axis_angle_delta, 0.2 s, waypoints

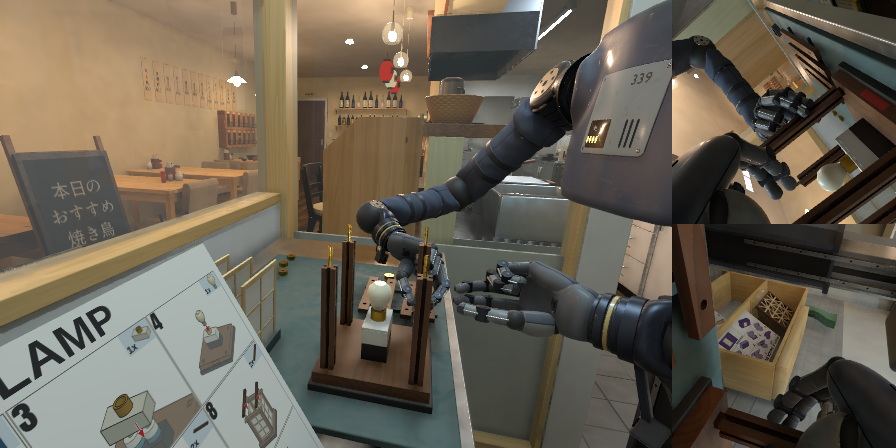R 354 -53 104, 12 86 -49, -99 15 3, 15, tips 16 30 124, 24 61 125, 7 60 126, -10 43 56, -22 42 51. L 328 93 173, 98 -20 -4, 20 98 7, 36, tips 15 -22 125, 24 -72 126, 6 -72 125, -10 -40 66, -21 -39 60. Base. Camera 482 520 380, 4 -97 -24, -100 -5 2

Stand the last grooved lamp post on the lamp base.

right position: 0.0 0.0 -0.5; rotation: -0.92 -0.39 -0.06 0.7; gripper: 0.0; thumb: 0.0 1.3 -0.4; index: -0.1 -0.6 -0.2; middle: -0.1 -0.6 -0.3; ring: 0.0 -0.1 0.0; little: 0.1 -0.2 0.1
left position: 0.0 0.0 0.0; rotation: 0.73 -0.69 -0.01 0.8; gripper: 3.5; thumb: 0.0 0.0 0.0; index: 0.0 0.0 0.0; middle: 0.0 0.0 0.0; ring: 0.0 0.0 -0.1; little: 0.0 0.0 -0.1
base: 0.1 0.0 0.0
